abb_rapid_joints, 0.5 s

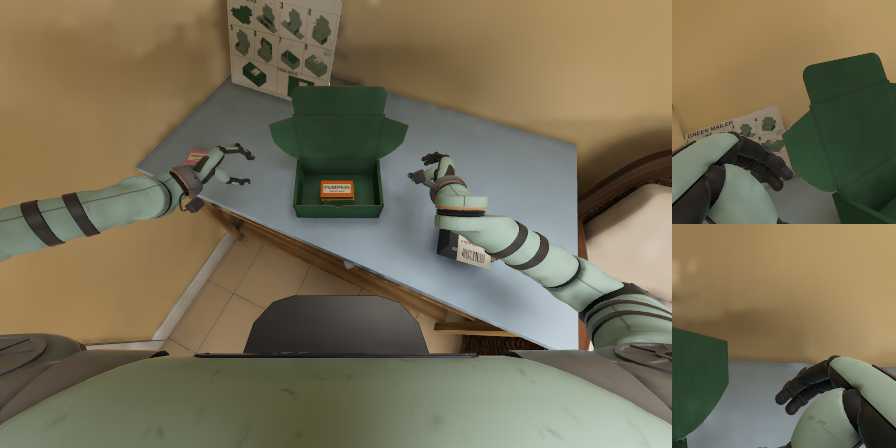R joints 22 50 -37 132 19 -92 147, 484 -203 900, 59 40 -71, 69 -70 17, 42, tips 12 13 104, 17 67 105, 3 68 105. L joints 36 82 -58 119 122 14 -26, 476 214 907, 28 -63 -73, -87 15 -47, 44, tips 13 -11 104, 18 -67 105, 3 -68 106. Torso joints 236. Base. Head 0 57. Camera 128 1 1339, 42 0 -91, 0 -100 0
T_ROB_R: MoveAbsJ [22.2,50.0,-37.1,131.7,18.7,-92.1,146.8], vmax, fine, tool0;
T_ROB_R: g_MoveTo 41.6;
T_ROB_R: Set_thumb [12.3,13.3,103.9];
T_ROB_R: Set_index [17.5,67.3,105.3];
T_ROB_R: Set_middle [3.1,67.6,104.7];
T_ROB_L: MoveAbsJ [35.6,82.4,-57.8,119.3,122.5,14.2,-25.6], vmax, fine, tool0;
T_ROB_L: g_MoveTo 44.1;
T_ROB_L: Set_thumb [12.7,-10.9,104.5];
T_ROB_L: Set_index [18.0,-67.5,105.3];
T_ROB_L: Set_middle [3.2,-67.6,105.6];
Set_torso [236.4];
Set_base [0.0,0.0,0.0];
Set_head [0.0,57.3];

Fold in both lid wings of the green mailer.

T_ROB_R: MoveAbsJ [20.8,45.0,-33.7,127.1,12.4,-88.1,149.7], vmax, fine, tool0;
T_ROB_R: g_MoveTo 44.1;
T_ROB_R: Set_thumb [12.8,10.7,104.9];
T_ROB_R: Set_index [17.4,68.0,105.2];
T_ROB_R: Set_middle [3.1,67.4,104.6];
T_ROB_L: MoveAbsJ [37.9,78.3,-62.6,121.1,131.2,36.3,-32.9], vmax, fine, tool0;
T_ROB_L: g_MoveTo 44.0;
T_ROB_L: Set_thumb [12.7,-10.6,104.5];
T_ROB_L: Set_index [18.2,-67.7,105.4];
T_ROB_L: Set_middle [3.2,-67.8,105.6];
Set_base [-0.1,0.0,0.0];
